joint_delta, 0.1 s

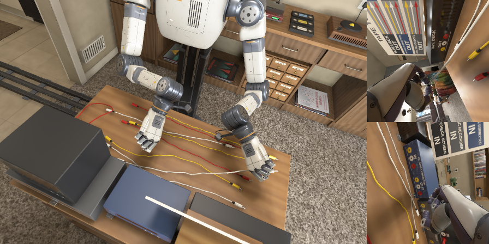R joints 33 -3 -54 92 -18 -93 15, 552 28 907, 22 -48 -85, 91 41 0, 9, tips 18 29 107, 18 64 108, 6 43 75, -10 41 66, -21 39 60. L joints 4 27 -5 112 -33 -82 -3, 493 478 936, -10 84 -53, -98 -16 -7, 1, tips 18 -35 106, 19 -57 108, 7 -45 63, -10 -43 56, -22 -42 51. Torso joints 750. Camera 900 251 1572, -60 -15 -79, -36 93 10

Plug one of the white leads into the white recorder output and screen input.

R500500500500500500500501t500500500i500500500m500500499r500500500l500500500 L488506486557439448477499t502485491i503514490m500500500r500501500l501501501
